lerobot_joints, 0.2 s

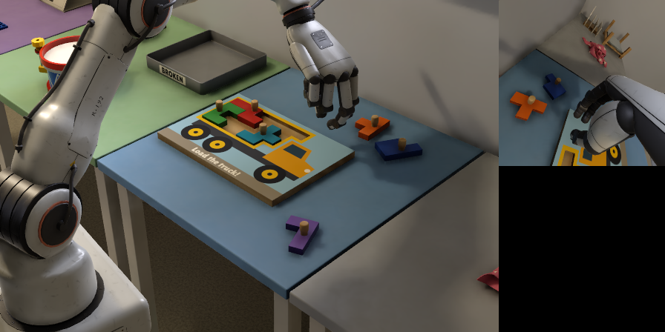R joints -17 39 68 -68 105 80, 708 58 82, -2 0 -100, 0 -100 0, 24, tips 21 44 176, 33 89 178, 9 89 178, -14 57 93, -30 56 84. Torso joints 328. Base. Camera -196 -945 870, 47 68 -56, 81 -59 -2
{"j1.pos": -16.7, "j2.pos": 39.1, "j3.pos": 67.9, "j4.pos": -67.7, "j5.pos": 104.7, "j6.pos": 79.7, "grip.pos": 17, "thumb_x.pos": 21.0, "thumb_y.pos": 43.6, "thumb_z.pos": 176.4, "index_x.pos": 33.3, "index_y.pos": 88.6, "index_z.pos": 178.3, "middle_x.pos": 9.0, "middle_y.pos": 88.8, "middle_z.pos": 178.2, "ring_x.pos": -14.1, "ring_y.pos": 57.4, "ring_z.pos": 93.4, "little_x.pos": -30.3, "little_y.pos": 55.6, "little_z.pos": 84.3, "t1.pos": 327.7, "forward.pos": 0.0, "left.pos": 0.0, "turn_left.pos": 0.0}

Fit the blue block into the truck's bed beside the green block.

{"j1.pos": -13.4, "j2.pos": 38.6, "j3.pos": 68.6, "j4.pos": -65.8, "j5.pos": 94.1, "j6.pos": 75.5, "grip.pos": 17, "thumb_x.pos": 21.0, "thumb_y.pos": 43.7, "thumb_z.pos": 176.4, "index_x.pos": 33.3, "index_y.pos": 88.8, "index_z.pos": 178.4, "middle_x.pos": 9.0, "middle_y.pos": 88.9, "middle_z.pos": 178.1, "ring_x.pos": -14.2, "ring_y.pos": 57.5, "ring_z.pos": 93.5, "little_x.pos": -29.8, "little_y.pos": 55.3, "little_z.pos": 84.3, "t1.pos": 327.7, "forward.pos": 0.0, "left.pos": 0.0, "turn_left.pos": 0.0}
